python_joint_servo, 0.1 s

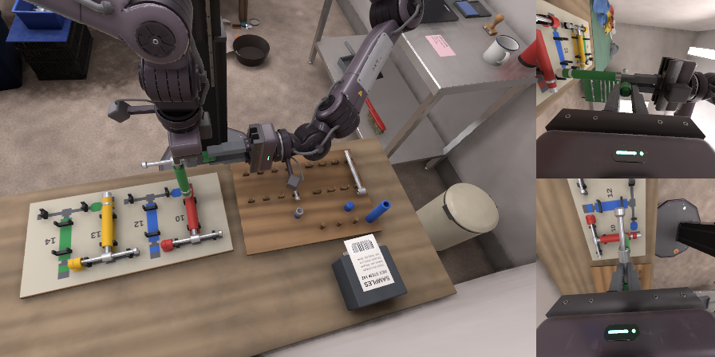R joints 103 24 -113 107 -70 6 81, 428 -70 1018, 0 1 -100, -100 0 0, 7. L joints 31 45 -65 94 -23 41 124, 427 -25 1017, 1 -100 0, 0 0 100, 20. Torso joints 840. Base. Camera 754 -50 1522, -44 21 -87, 23 97 11
right.servo_j([1.801, 0.427, -1.968, 1.873, -1.215, 0.112, 1.422])
right.gripper.move(0.007)
left.servo_j([0.549, 0.777, -1.134, 1.636, -0.403, 0.716, 2.159])
left.gripper.move(0.020)
torso.move(0.840)
base.move(0.000, 0.000, 0.000)

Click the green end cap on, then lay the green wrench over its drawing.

right.servo_j([1.804, 0.432, -1.970, 1.876, -1.221, 0.113, 1.420])
right.gripper.move(0.000)
left.servo_j([0.549, 0.777, -1.132, 1.635, -0.404, 0.719, 2.159])
left.gripper.move(0.000)
